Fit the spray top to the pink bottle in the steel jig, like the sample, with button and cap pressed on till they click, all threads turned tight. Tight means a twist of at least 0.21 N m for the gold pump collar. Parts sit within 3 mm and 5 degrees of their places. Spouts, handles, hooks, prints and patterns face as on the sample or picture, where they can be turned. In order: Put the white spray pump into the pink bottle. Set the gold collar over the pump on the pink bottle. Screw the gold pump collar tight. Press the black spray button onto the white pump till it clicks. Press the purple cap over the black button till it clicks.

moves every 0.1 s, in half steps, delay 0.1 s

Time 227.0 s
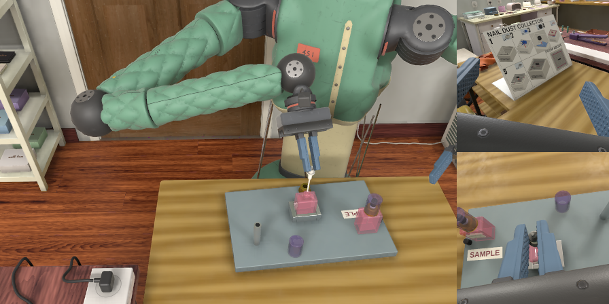C543 R544669414515567427402500480010e415663465 L598635370433507427431529566110e752638457

R499546502
R499542502
R501536503e495524511
R501528503e498514508
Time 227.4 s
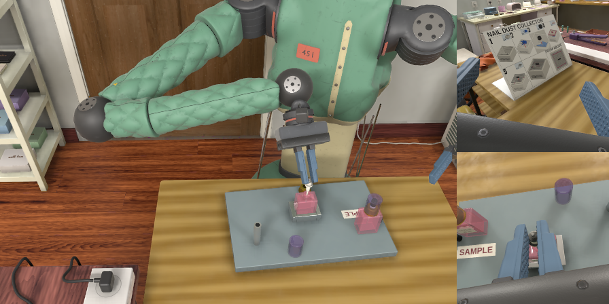C543 R544678414515567428402500480010e415670468 L598635370433507427431529566110e752638457

R499524502
R499520502
R499516502
R498510503
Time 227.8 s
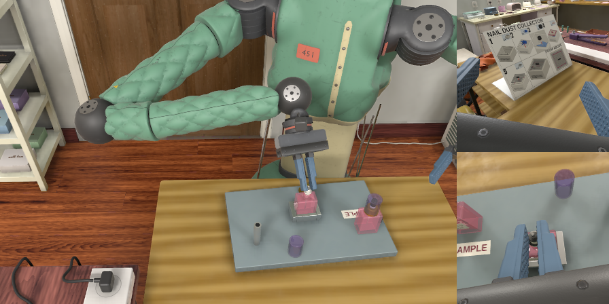C543 R544683414515567428402500480010e415673469 L598635370433507427431529566110e752638457

hold
R501498503
hold
R499498502500500500517
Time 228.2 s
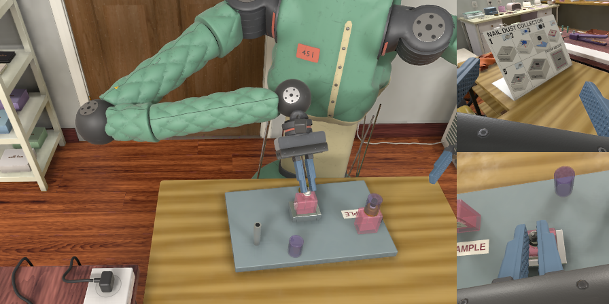C543 R544684414515567428402500480010e414674470 L598635370433507427431529566110e752638457

hold
hold
hold
R500494504500498500500
R502480508503488502500
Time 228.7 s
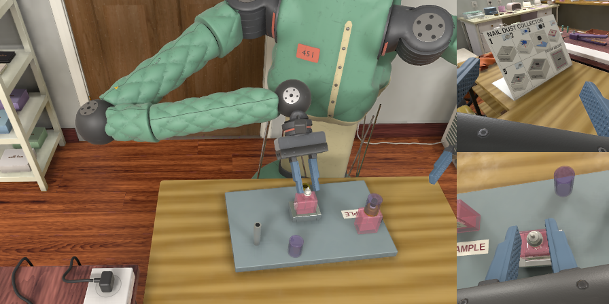C543 R544684414515567428402500480027e414674470 L598635370433507427431529566110e752638457

R503464514507474504500
R504456521511456509500
R505460526514442516518
R506476529513434522500e469438521
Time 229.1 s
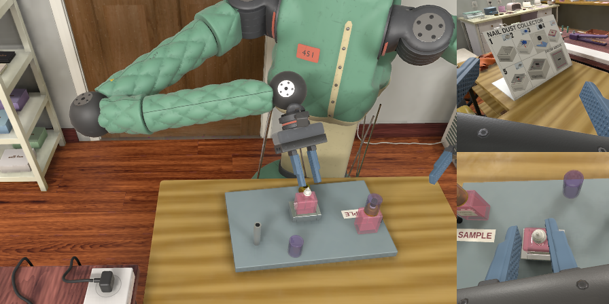C543 R545679416525572435407498462027e410667472 L598635370432507427431529566110e752638457

R507496527510432525500e481446512
R507510527508430529500e492456502
R507518527508430529500e502466492
R505520526508432529500e507474485
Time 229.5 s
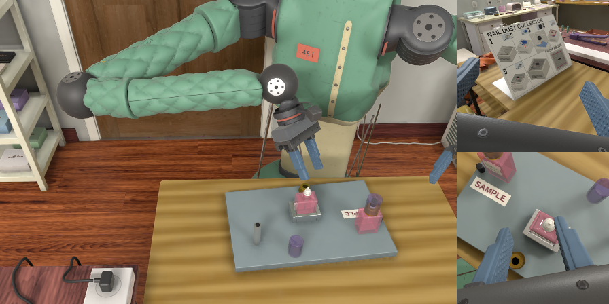C543 R546677422537582457437488423045e406655475 L598635370433507427431529566110e752638457

R504520528507430530500e515474476
R502520527506432529500e520478470
R502518527507430527500e525478466
R500518526508430529500
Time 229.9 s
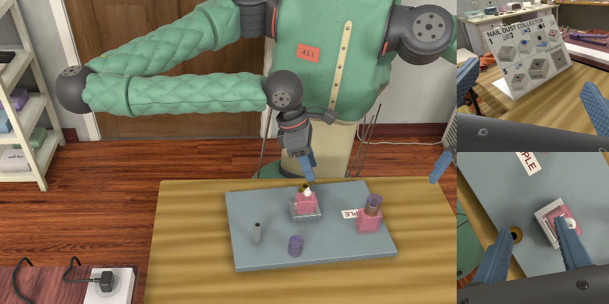C543 R547682427535592480484484402045e408649470 L598635370433507427431529566110e752638457

R499518525507432530500
R499522525506432529500
R498524522504432528500
R495534516499432528500
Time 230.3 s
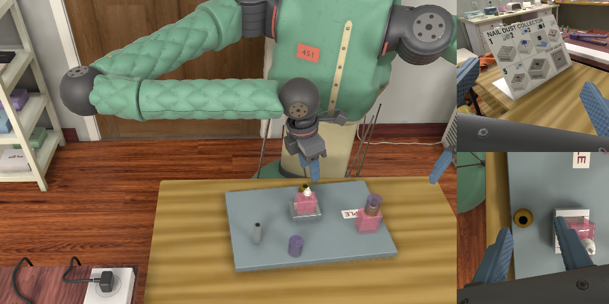C543 R548687432520598499536492407045e415645462 L598635370433507427431528566110e752638457

R495546509494434525500
R495542504492450516500e526500476
R496532502492466509500
R499516502495484504500
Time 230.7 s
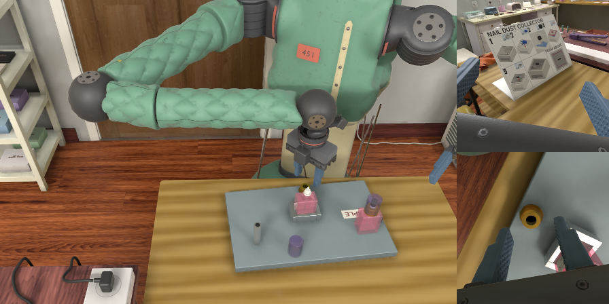C543 R547695434502600502574499432045e422643455 L598635370433507427431529566110e752639456

hold
hold
R499496502500500500500
hold
R499500502
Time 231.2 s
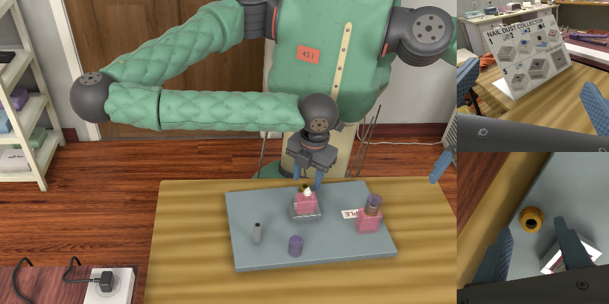C543 R547698434500600500578500438045e423643454 L598635370433507427431529566110e752639456

R498514503
R500528504
R500530504
R498526503499500502500
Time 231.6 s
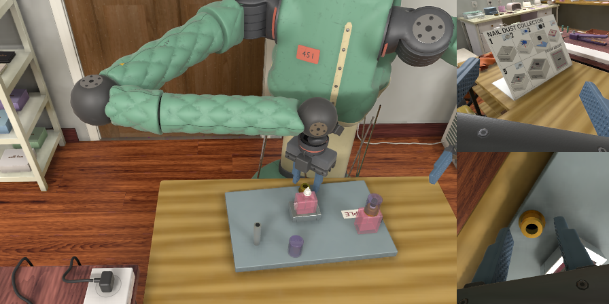C543 R547702434500600500578500438045e423645454 L598635370433507427431529566110e752639456

R498514503
hold
hold
R499498502498500499476
hold
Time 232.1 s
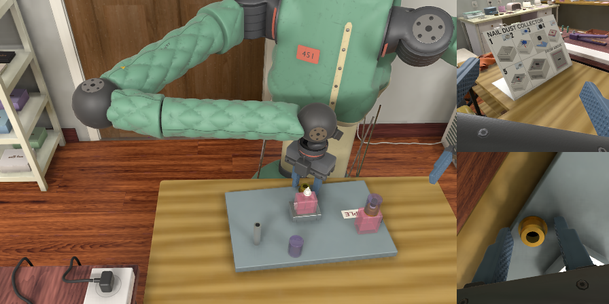C543 R547705434500600500578500438045e423648454 L598635370433507427431529566110e752639456

hold
hold
R499496502500500500496
hold
hold
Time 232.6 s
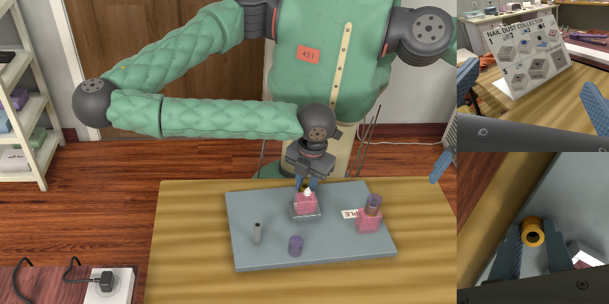C543 R547705434500600499578500438024e423648454 L598635370433507427431529566110e752639456

hold
R499480502500492500500
R500458500500484500500
R499428497500468500500
R498410492500452500500
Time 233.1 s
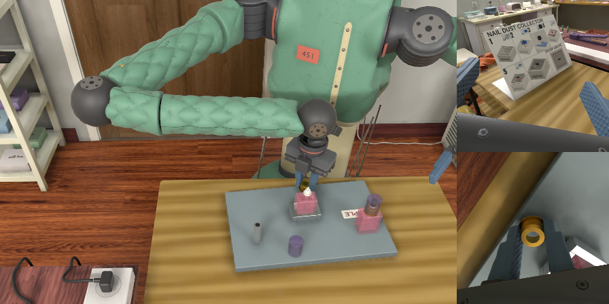C543 R547701434500600499582500442024e423645454 L598635370433507427431529566110e752639456

R496408484500436500500
R494420475502424501500e505458496
R494440468502418501500e505468496
R494458464500416500500
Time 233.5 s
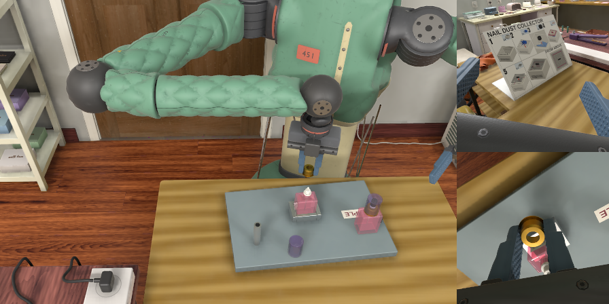C543 R546683430500600500598500483024e423635454 L598635370433507427431529566110e752639456

R492478463500414500500
R493486461500418500500
R493494461500418500500
R492500463500422500500
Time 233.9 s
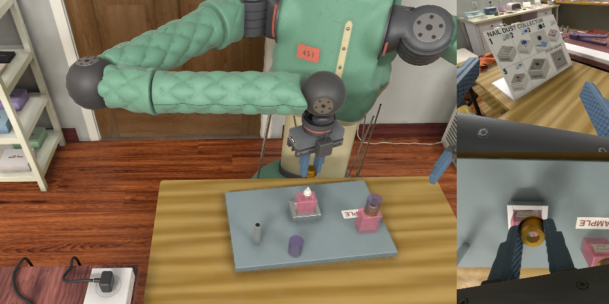C543 R545677422500600500591500541024e424633453 L598635370433507427431528566110e752638456

R495508474498440499500
R497512486498460499500e501510498
R498510496497480501500e501504498
hold
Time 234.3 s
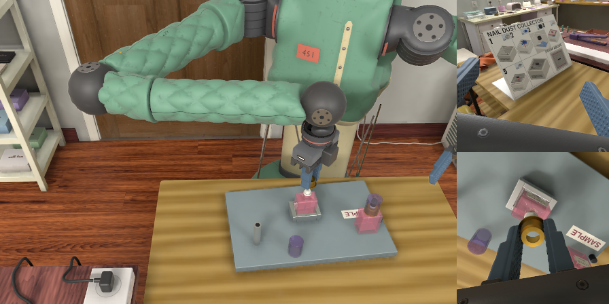C543 R544679416500600500564500577024e424636453 L598635370433507427431529566110e752638457

hold
hold
R499510502
R498522503502500501500
